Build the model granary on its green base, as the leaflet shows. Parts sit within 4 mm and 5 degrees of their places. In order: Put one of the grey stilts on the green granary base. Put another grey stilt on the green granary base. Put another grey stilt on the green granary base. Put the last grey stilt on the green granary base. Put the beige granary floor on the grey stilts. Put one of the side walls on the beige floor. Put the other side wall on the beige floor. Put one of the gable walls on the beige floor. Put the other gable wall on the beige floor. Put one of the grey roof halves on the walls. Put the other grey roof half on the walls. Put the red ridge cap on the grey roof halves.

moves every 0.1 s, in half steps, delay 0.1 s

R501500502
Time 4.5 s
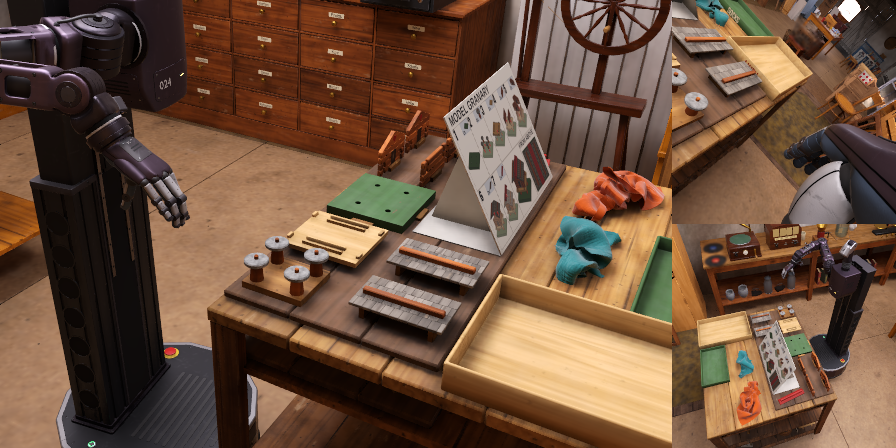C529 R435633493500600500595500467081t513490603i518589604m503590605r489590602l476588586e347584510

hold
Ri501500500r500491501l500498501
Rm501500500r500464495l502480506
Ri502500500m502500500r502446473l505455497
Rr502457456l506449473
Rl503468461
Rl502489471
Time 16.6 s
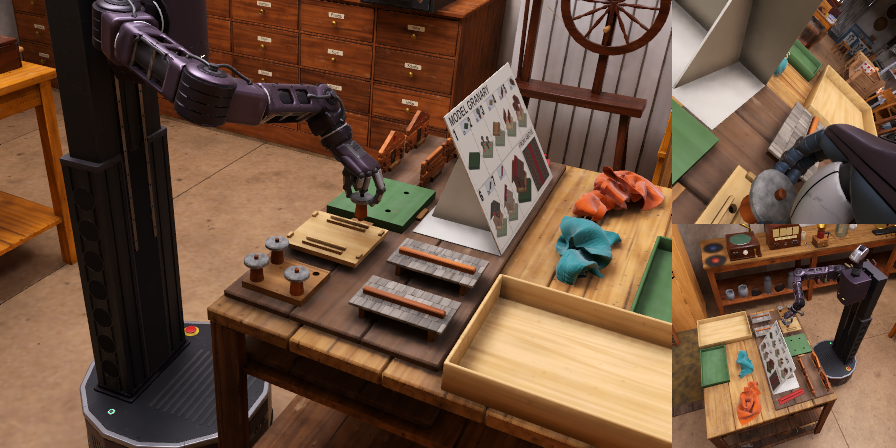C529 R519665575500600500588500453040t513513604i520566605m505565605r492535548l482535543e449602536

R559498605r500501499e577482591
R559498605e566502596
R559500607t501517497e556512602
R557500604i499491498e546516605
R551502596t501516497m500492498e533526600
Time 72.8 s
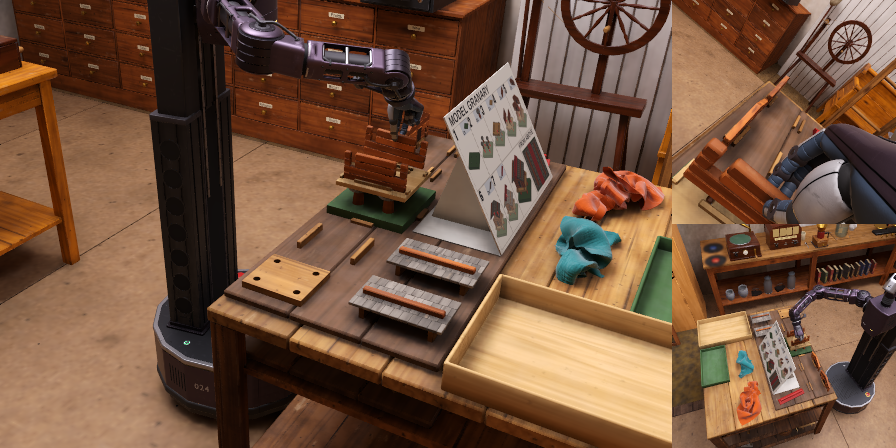C529 R537652623495600503546500589006t513530605i520548605m505549605r491536547l482535543e465600599

hold
R499504502502502499500
R498512501505506497500
R496516501503504497500
R498514501
R502508501
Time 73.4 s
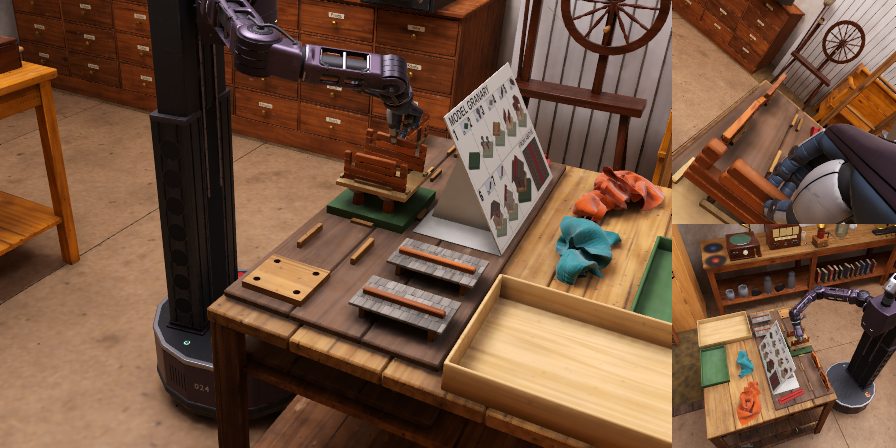C529 R537655623497600505549497587006t513530605i520548605m505549605r491536547l482535543e464601599

hold
R502500501
R502500501
R499502504497500495500
R495504505496500493500
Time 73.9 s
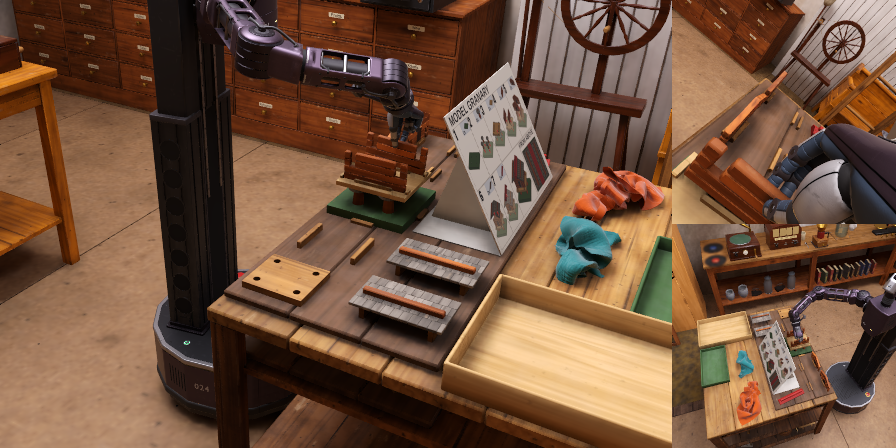C529 R537656622497600505548497587006t513530605i520548605m505549605r491536547l482535543e465602600

R493504504498500493500
R495502505497500495500
R497500505
hold
hold
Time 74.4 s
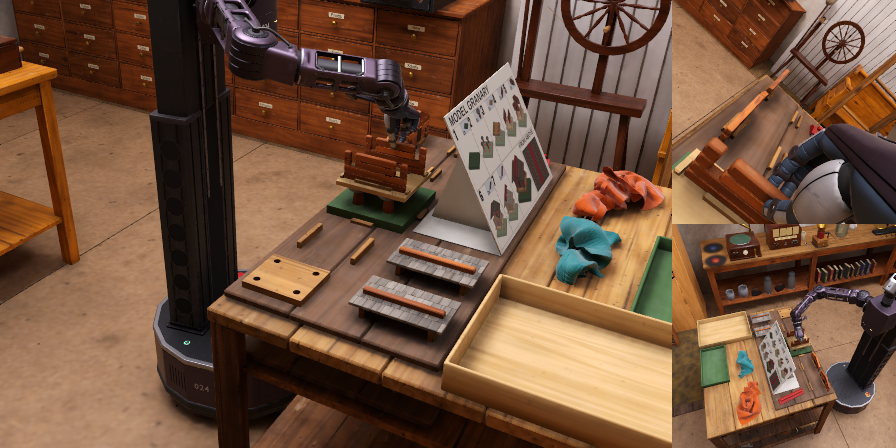C529 R536657623502600502548497587006t513530605i520548605m505549605r491536547l482535543e462602598

hold
Rt501505499i499497499m500497499
R499500502t499500500i500499500m500499500
Rt500498500i500502500m500502500
Rt500496500i500505500m500505500
Rt500494500i500507500m500507500r500500501l500500501
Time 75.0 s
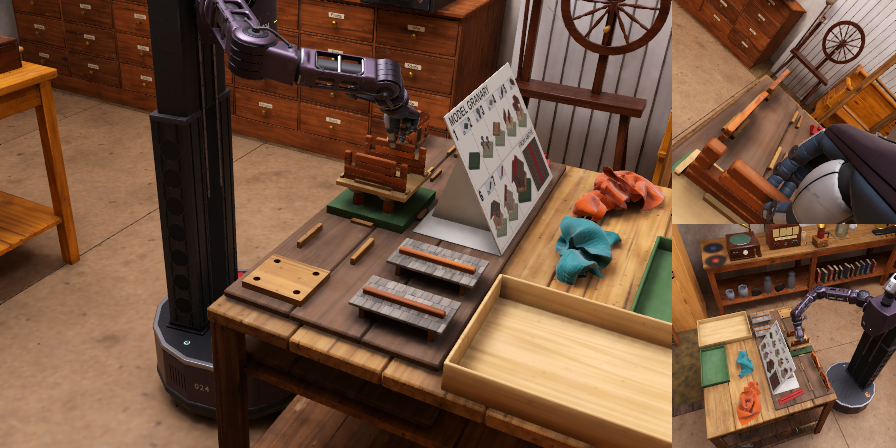C529 R536657623502600502548497587009t512528605i520550606m506550605r491536547l482535543e462602598

Rm500505500r500499505l501498502
Rt500497500i500503500m500502500l501498504
Rr500499503l500499503
R497488503t500497500i500502500m500502500r501498503l500500502
R498470501r500499503l500501503
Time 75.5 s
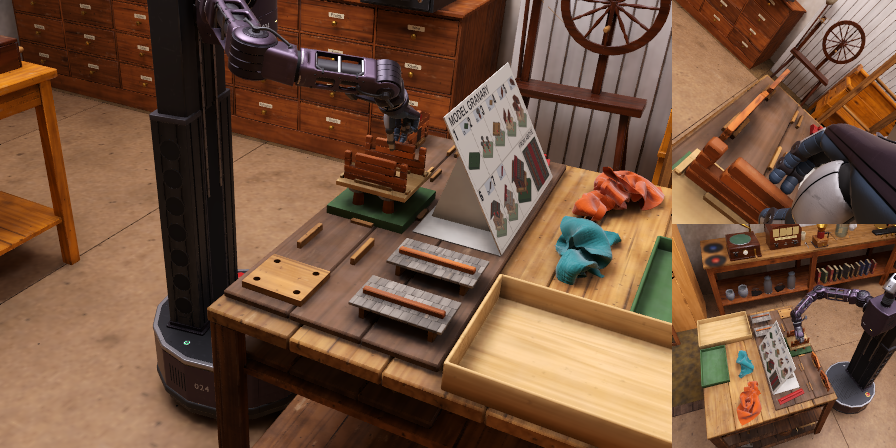C529 R536657623502600502548497587020t512523605i520556605m506556605r491534551l482533546e462602599

R500458508500508500500m500502500
R500454525500524500500l500500501
R500462537500538500500r500500501l500500501
R502478548499548502500r500500501e479476492
R503492552499552502500e491478495
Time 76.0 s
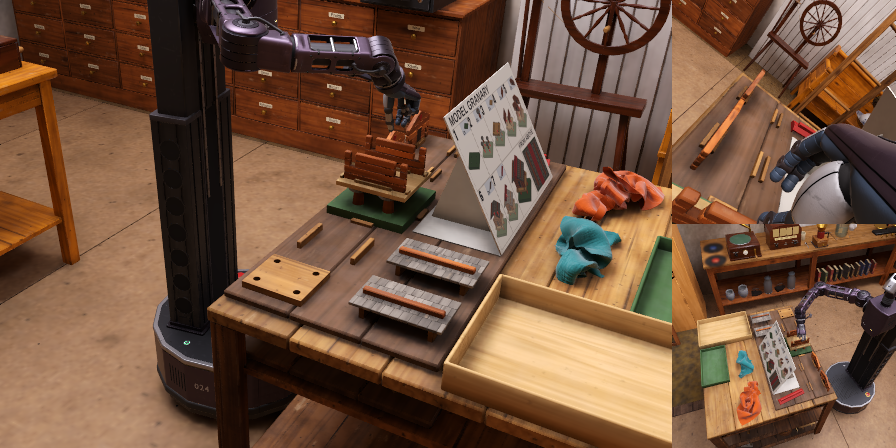C529 R536647628502600501566498575025t512520605i520558606m506558605r491533554l482534549e458598597

R502498554500554500500e495480497
R502502554502556501500l501499500e506494502
R502502554502556501500e515496504
R502504554501554502500l500499501e528506510
R505506553499554502500l500500501e540516515
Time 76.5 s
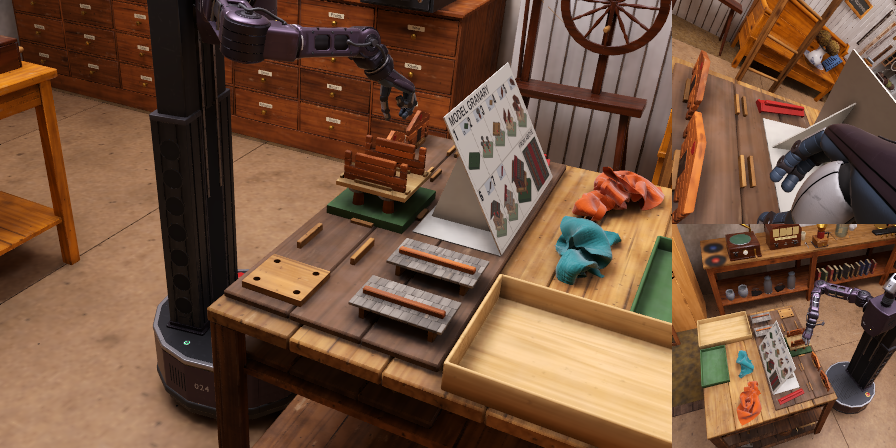C529 R537647641501600501592499539025t512520605i520558606m506558605r491533555l482533549e459594597

R505508553500556500500e547520519
R505510551500556500500e555520525
R503512552500556500500e567512534
R503516552500554500500e577500545
R503520550500550500500e580478550
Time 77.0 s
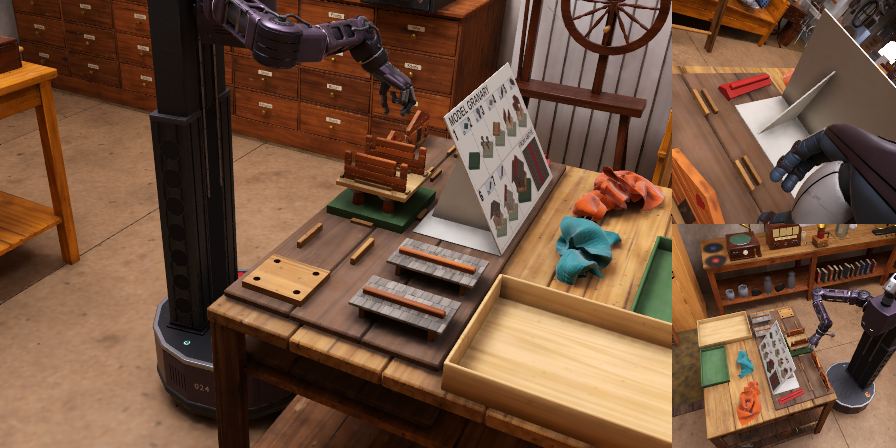C529 R538650656501600500598499483025t512520605i520558606m506558605r491533555l482533550e474598603

R502528546501544502500e578454556
R502532532499534502500e567450553
R500532516498520499500e542470538
R498524506500508500500e518488519
R499510502e505496503
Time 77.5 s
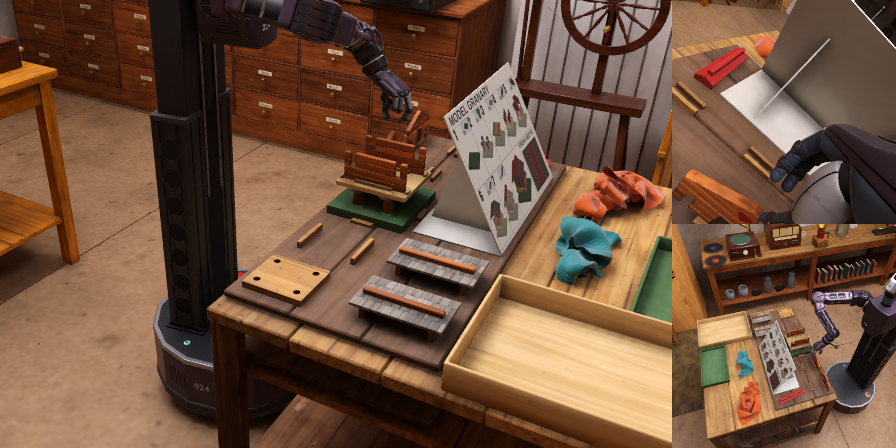C529 R539658664500600500589500454025t512520605i520558606m506558605r491533555l482533550e492590617

Re499500502
hold
hold
R499514502e505496505
R498530501e511496513
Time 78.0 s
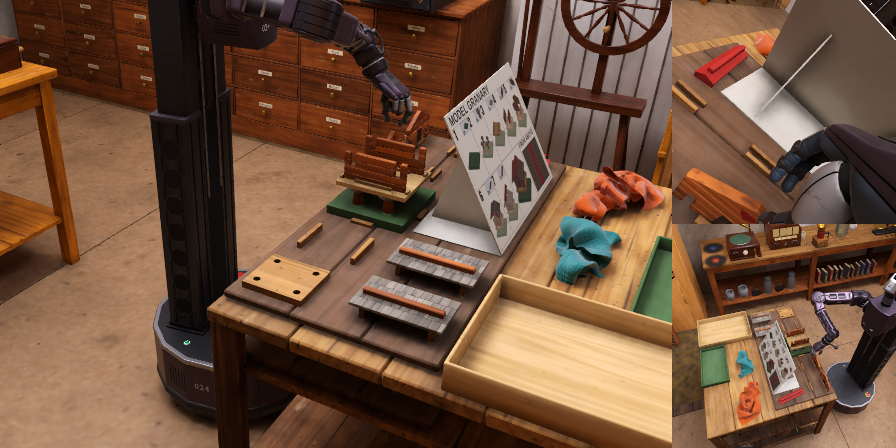C529 R539660664500600500589500454025t512520605i520558606m506558605r491533555l482533550e493589618

R498538501e513498514
R499542502e516506519
R499538502e513510514
R497530503t500507500i499494500m500495500
R498514501
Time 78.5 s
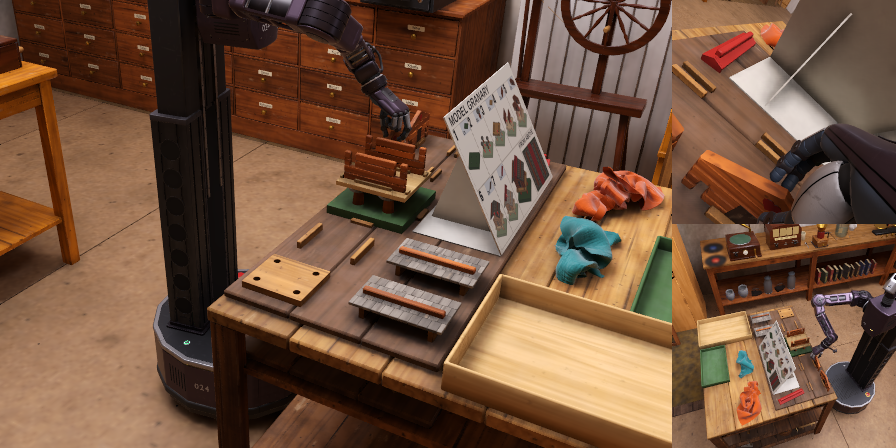C529 R539670664500600500589500454025t512520605i520557606m506558605r491533555l482533550e496590621

Rt500507500i500494500m500495500
Rt500506500i500494500m500494500
Rt500506500i500494500m500494500
Rt500506500i500493500m500494500
Rt500503499i500497499m500498499
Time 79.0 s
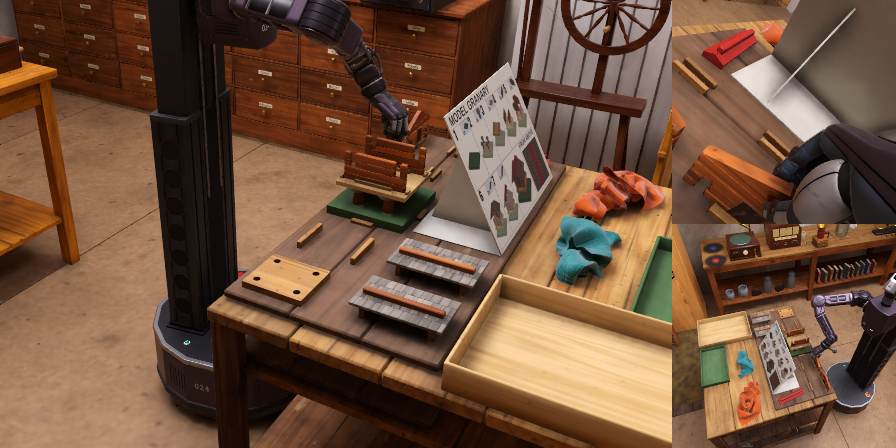C529 R538671664500600500589500454008t512529606i520549606m506549606r491533555l482533550e496591622

Rt501508497i499496498m499498498l500500499
Rt502513495i498495497m499496497r500500498l500500498
Rl501500498
R499496504r500500497l501500498
R499482504t501510497l501501498
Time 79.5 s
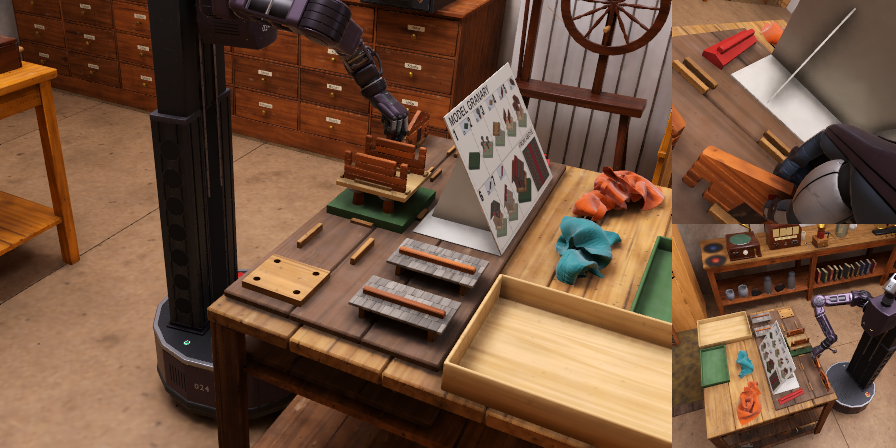C529 R538671664500600500589500454006t512530605i520549606m505549605r491533554l482533548e496591622

R499466502i499493498r500500498
R499444502r500500498l500500498
R498426501e491440495
R499406496i499494498r500500498l500500498e485408500
R501394488500502500500e471404492
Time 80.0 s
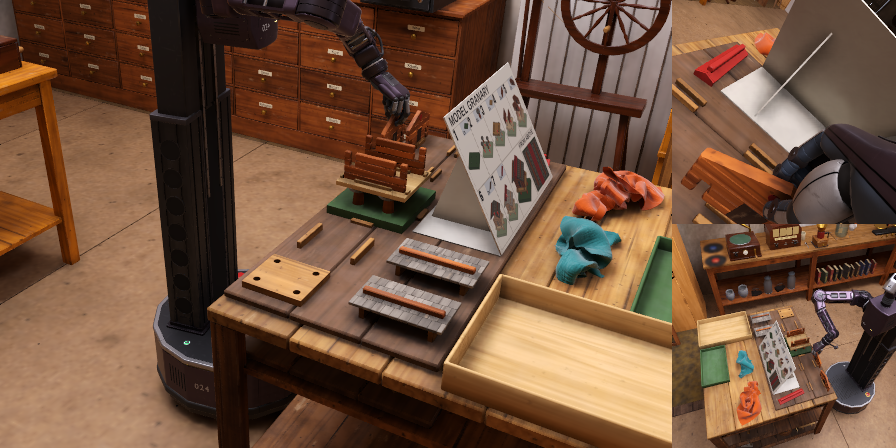C529 R539657664500600500589500454006t512530605i520548606m505549605r492533551l482533546e494583620

R500394467e449422474
R501404442r500501498l500501498e432442459
R504428416e423468448
R506454400500498500500e420498444
R506478390
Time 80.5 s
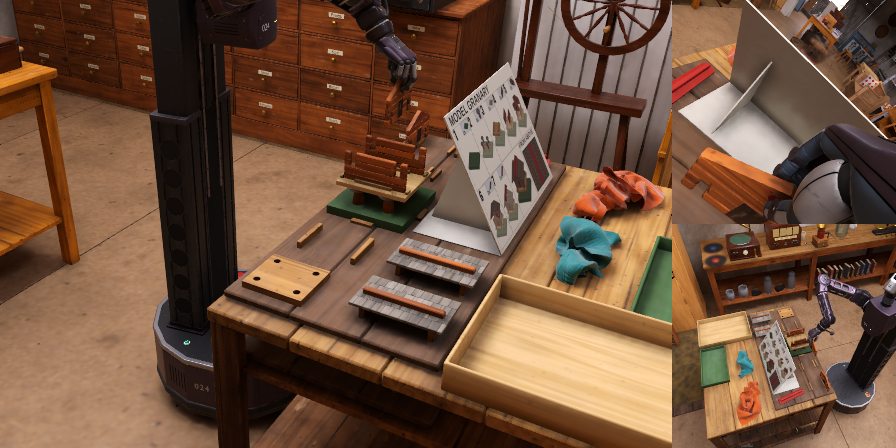C529 R539633648500600501588500453006t512530605i520548606m505549605r492534548l482535543e480564612

R507494386
R507502386r500501499
R507504388
R506504400e459538475
R504504416
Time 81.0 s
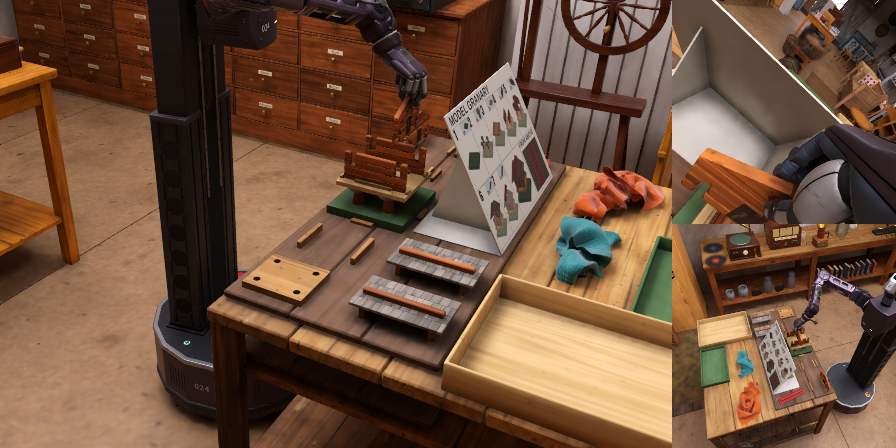C529 R542632617500600501589500454006t512530605i520548606m505549605r492535547l482535543e462570600

R502508445r500501500
R502510468
R501506488
R498502499498500499500
hold
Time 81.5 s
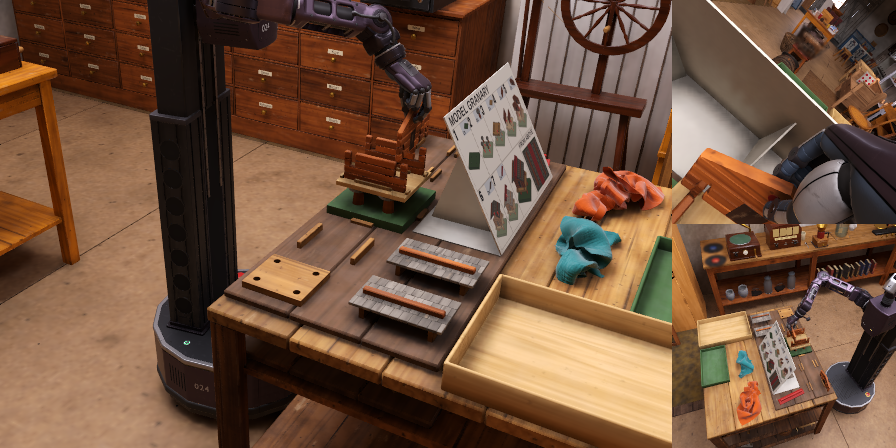C529 R543634605500600501589500454006t512530605i520548606m505549605r492536547l482535543e458576598

hold
hold
hold
R501498504
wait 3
R497504503501504498500
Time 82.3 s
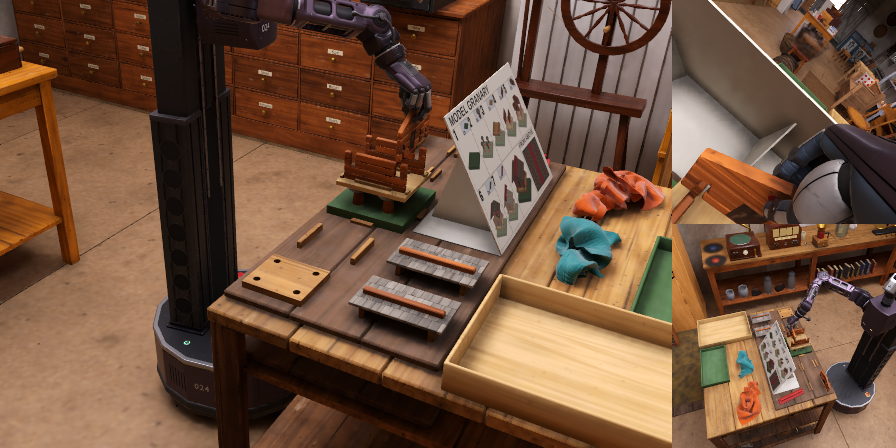C529 R543635605500600500589500454006t512530605i520548606m505549605r492536547l482535543e458576598

R495512505503508497500
R497524505502506499500
R499530504
R499530502
R499524502
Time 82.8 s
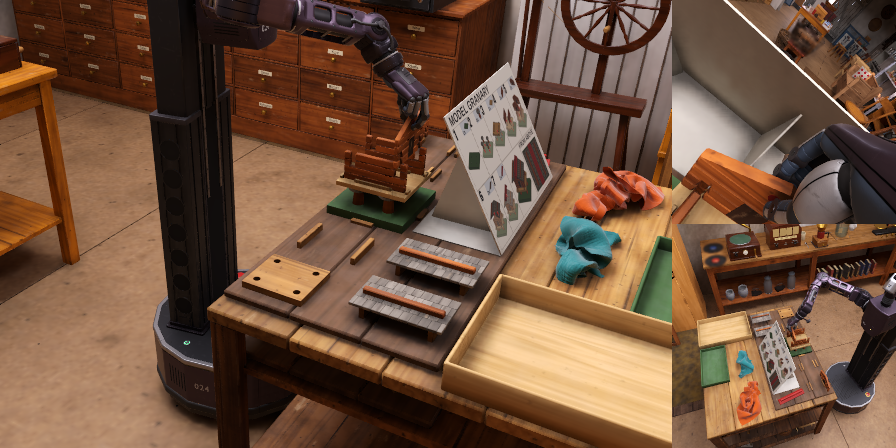C529 R542639606501600501587500450006t512530605i520548606m505549605r492536547l482535543e458578597

R499512502
hold
hold
R497506503501502498500
R497514503
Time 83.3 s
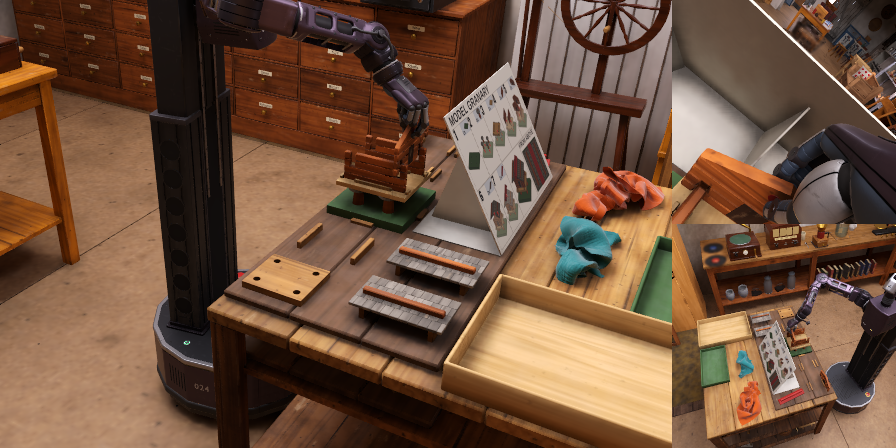C529 R542643606501600501587499450006t512530605i520548606m505549605r492536547l482535543e459580597

R498518501
R499518502
R499522504
R499526504
R499524504
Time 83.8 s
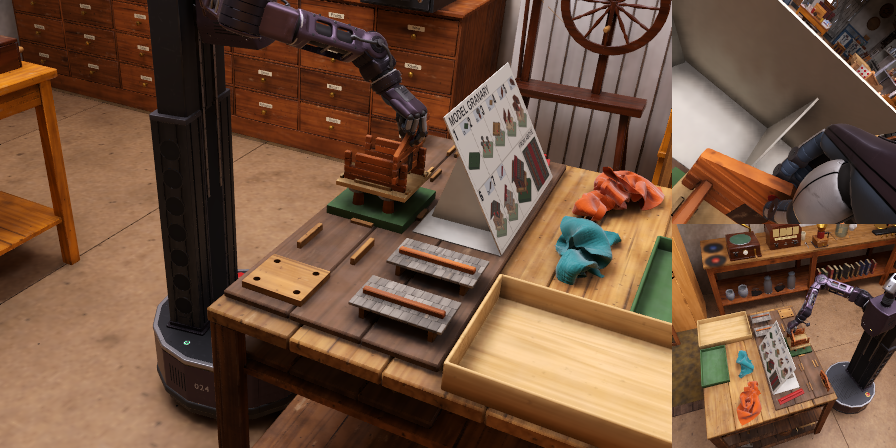C529 R542648606502600502586499450006t512530605i520548606m505549605r492536547l482535543e459582597

R499522504
hold
hold
hold
hold
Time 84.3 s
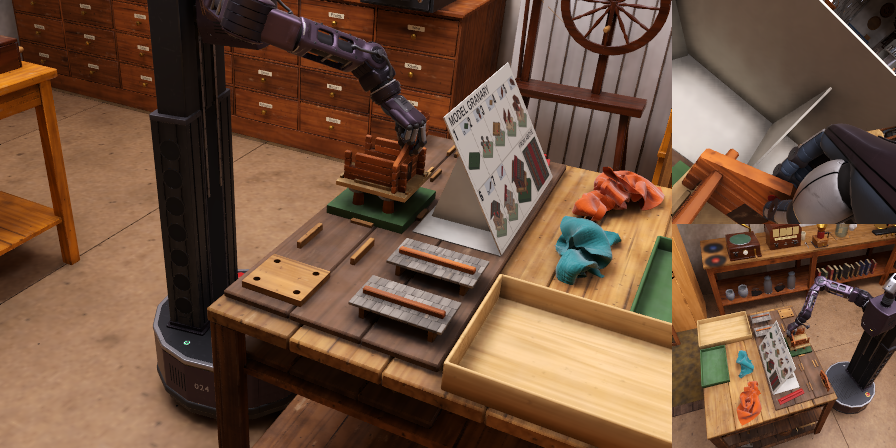C529 R542653606502600502586499450006t512530605i520548606m505549605r492536547l482535543e460584597

hold
R498498501
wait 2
R499498502
hold
Rt501508497i499495498m500497499
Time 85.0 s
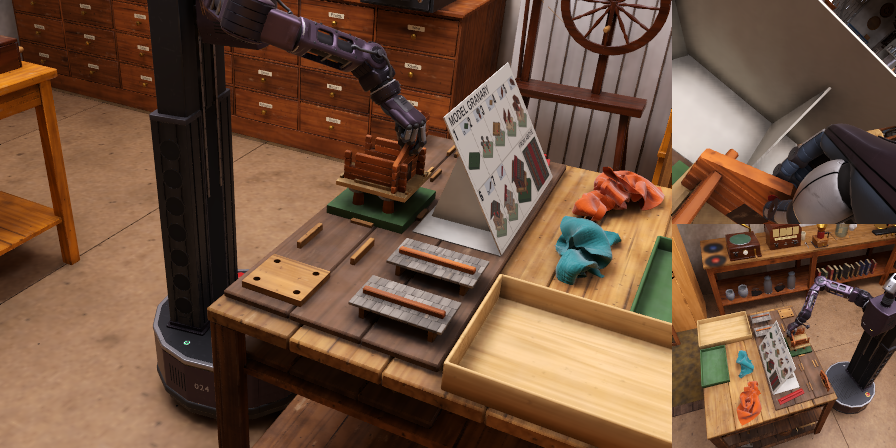C529 R542653606502600502586499450006t512530605i520548606m505549605r492536547l482535543e460584597

Rt500503500i500498500m500499500
Rt500499500i500501500m500501500
Rt500497500i500503500m500503500
Rt500495500i500505500m500505500
Rt501494499i500507499m500506499r500500503l500500502
Rt501496500i500504500m500503500r500499503l500499503
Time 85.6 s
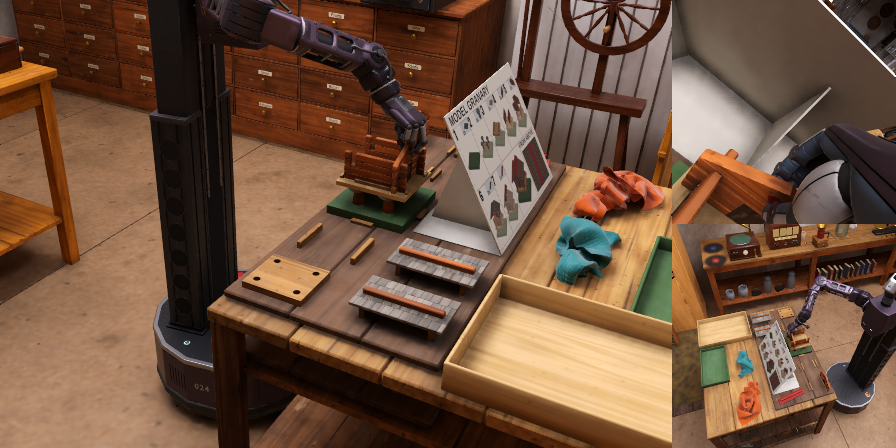C529 R542653606502600502586499450012t512527605i520551606m505552605r492536547l482535543e460584597

Rt501499499r500498506l501498505
R499496502t500497500i500503500m500503501
R498480501m500503500r500500503l500500503e498482501
R497460503r500500502l500500501e492476500
R500442515l500500501
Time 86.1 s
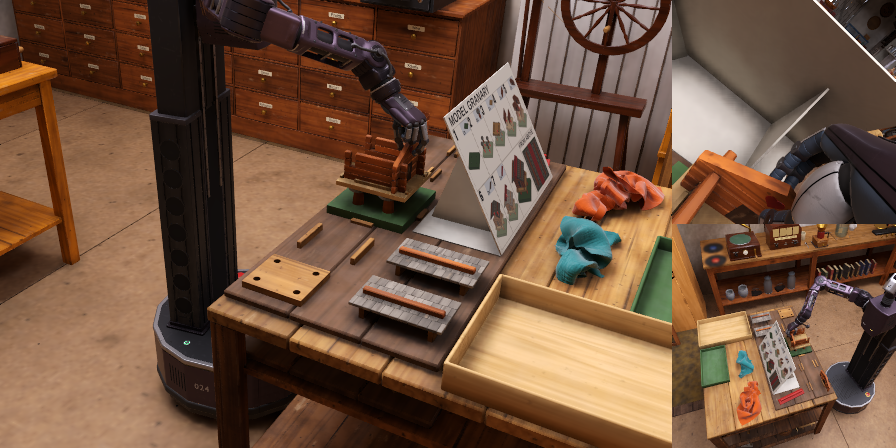C529 R542651605502600502586499449023t512522605i520557605m505557606r492534553l482533548e460583597

R504436532r500500502l500500501
R511454569
R517478608499498502500
R522494626e572482534
R524502628499498502500e581480544
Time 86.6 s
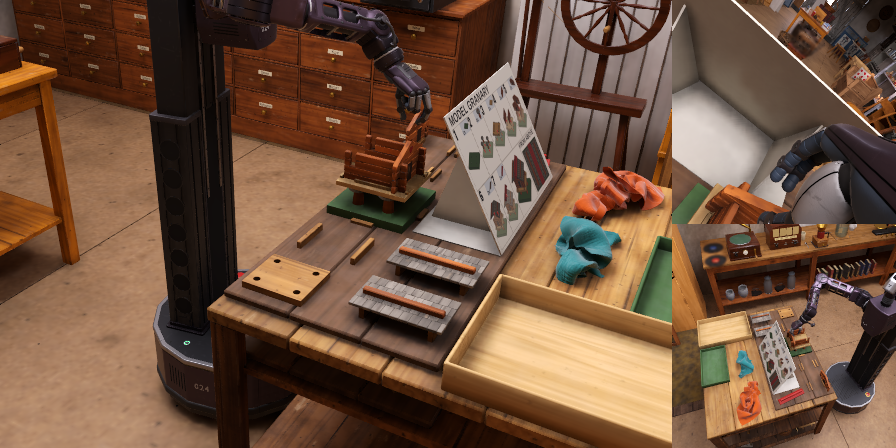C529 R544639620502600501587499450025t512521605i520558605m505558605r492534556l482533550e465577600

R522510626e584490551
R520514627500498500500e584500558
R520520627500498500500e588500573
R520522625e587492587
R519526623499498502500e580490598
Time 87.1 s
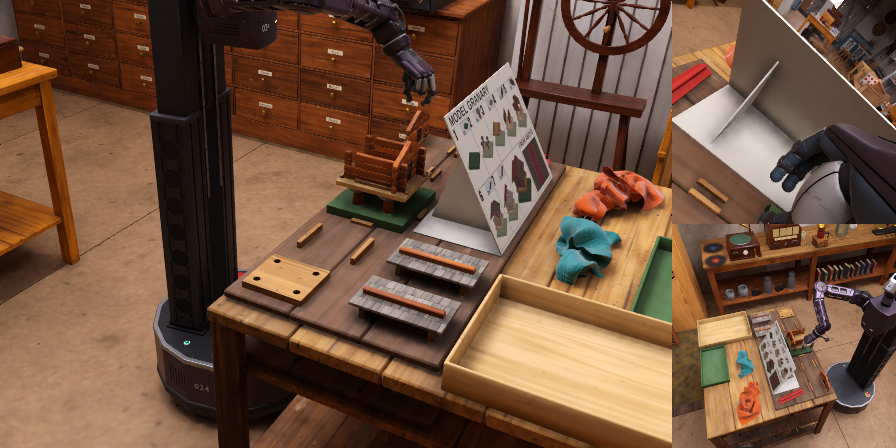C529 R550642654501600501587499451025t512521605i520558605m505558605r492534556l482533550e489574616

R519528625e573490608
R519530623500498500500e563508606
R520530621e554528601
R517532608500498500500e542538592
R513534590e529536578
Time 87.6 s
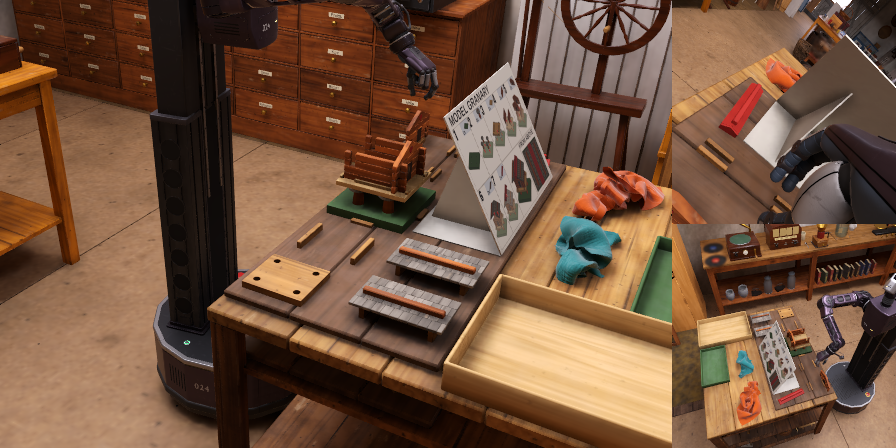C529 R556650688500600500588500452025t512521605i520558605m505558605r492534556l482533550e507575644

R506536555e518544548
R502534523e507546512
R501520504e502534499
R498506499
hold
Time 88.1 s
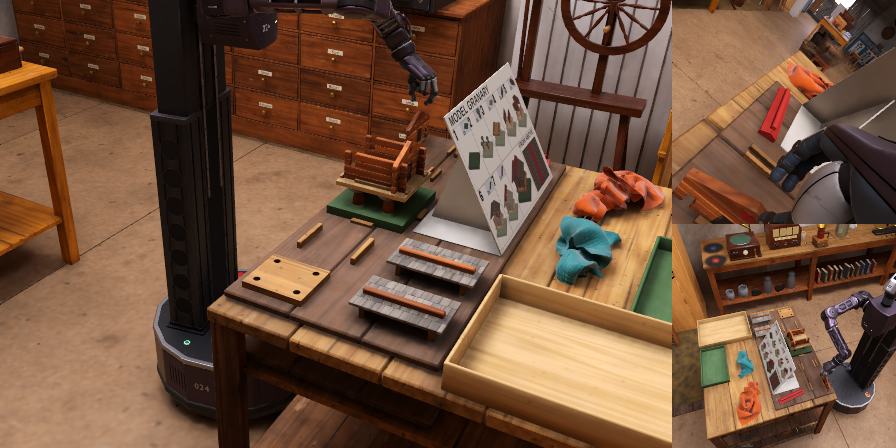C529 R558659701500600500588500453025t512521605i520558605m505558605r492534556l482533550e512586655

hold
R499514502
R499530502498500499500e502530501
R498538501e499544498
R498542501e499544502
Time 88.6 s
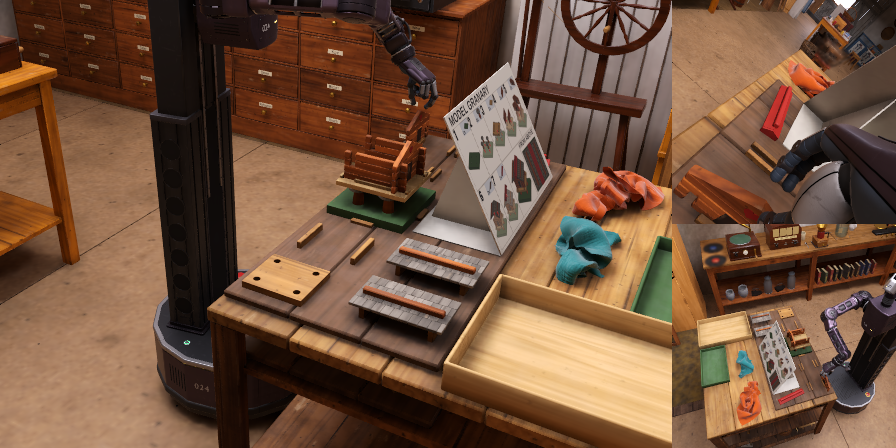C529 R558662701500600500588500453025t512521605i520558605m505558605r492534556l482533550e512590655

R498538499e497536497
R498528501t500506500i500495500m500495500e497530497
R498514501
Ri500494500m500495500
R499500502t500505500i500494500m500495500
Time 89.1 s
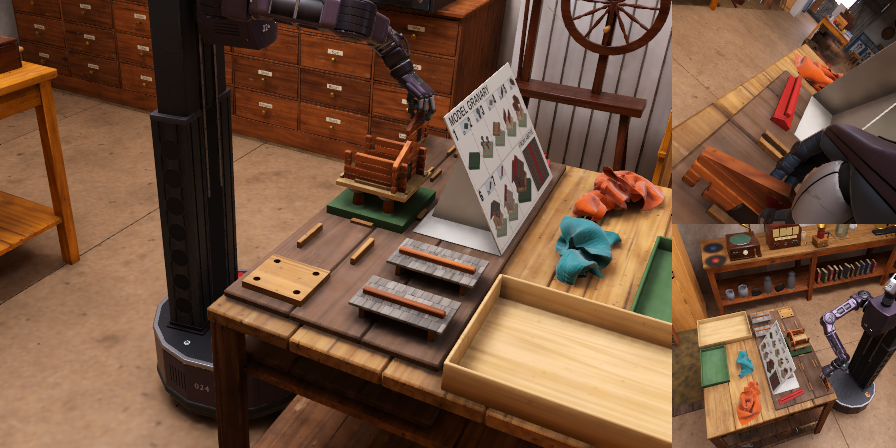C529 R558671701500600500588500453018t512524605i520554606m505555605r492534556l482533550e512599655

Rt500505500i500494500m500495500
Rt500505500i500494500m500495500
Rt500502500i500495500m500495500
Rt500503499i499498499m500499499
Rt501508497i499497498m500498498r500500499
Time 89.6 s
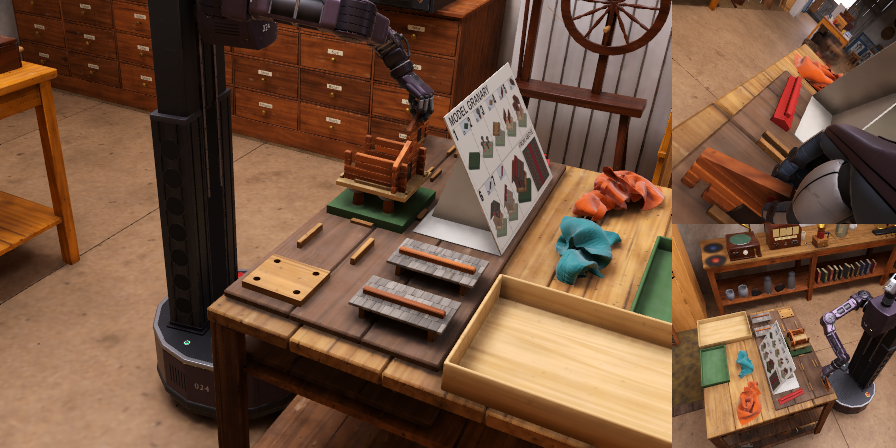C529 R558671701500600500588500453007t512528605i521548606m505549606r492534556l482533550e512599655

Rt502513496i498495498m500497498r500500497l501500498
R498496501t502511496
R498482501t501510497i499494498e502478501
R499462502m499495498r500500498l500500498e502464499
R499440502r500500498e503446497
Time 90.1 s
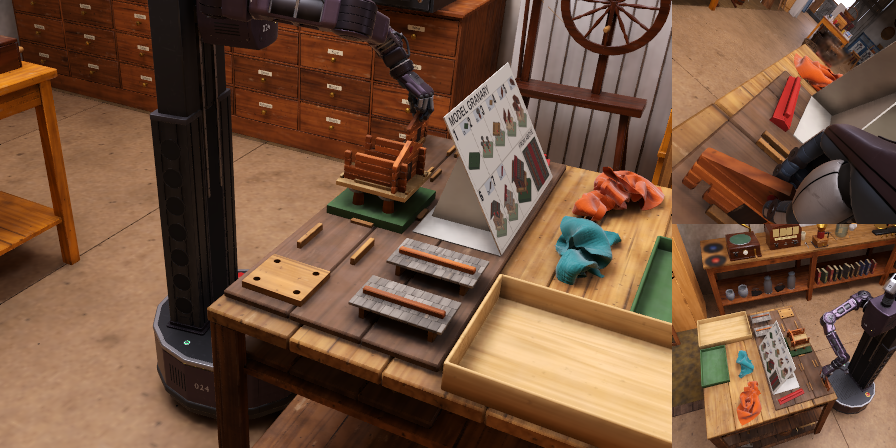C529 R558670701500600500588500453006t512530604i520548606m506549605r492534553l483533548e512597655

R498420499e499420498
R493400494r500500498l500501498e491386502
R488388484e478366498
R479392461e464384472
R469404436m500496498r499500498l500501498e454414438
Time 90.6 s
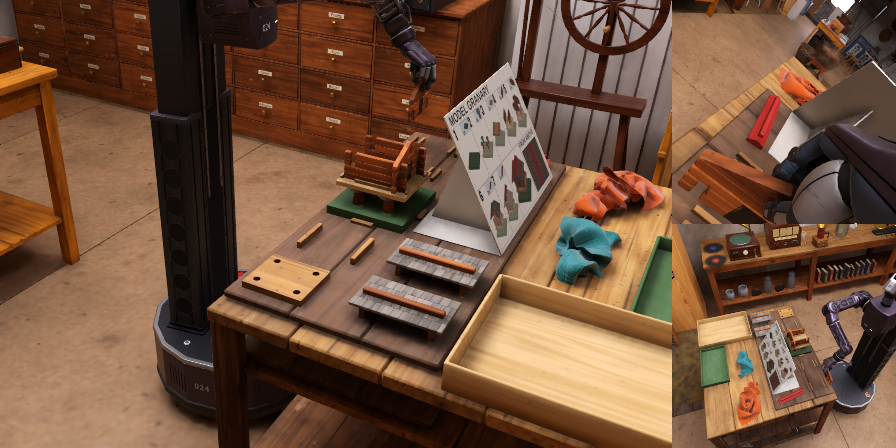C529 R557647699501600500588499453006t512530605i520547606m505549605r492534550l482534545e510572655

R459432413e446442413
R451460398e439456409
R448482391r500501499e433468408
R448496393e430486405
R446502391e424500405
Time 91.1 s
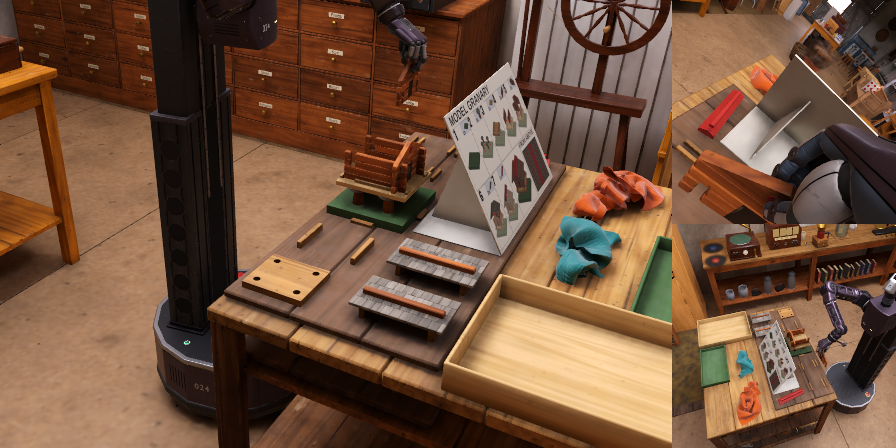C529 R546631675501600500588499453006t512530605i520547606m505549605r491534548l482535543e495556633

R446502391e415506409
R446502392e405514413
R448502393e396538410
R450502394e387564412
R450502394e379568426
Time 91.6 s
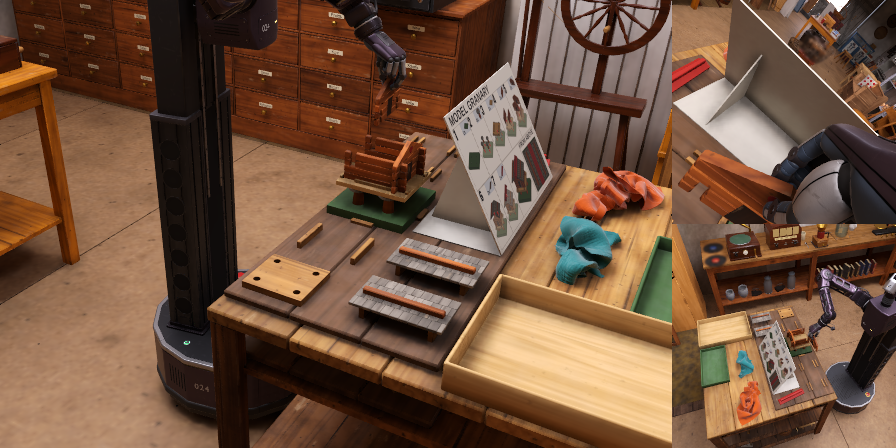C529 R532632644500600500588500453006t512530605i520547606m505549605r492535548l482535543e470560608

R451504404e386566447
R461504421e404562464
R473508445e435548481
R484510467e457532489
R493506486e482514497
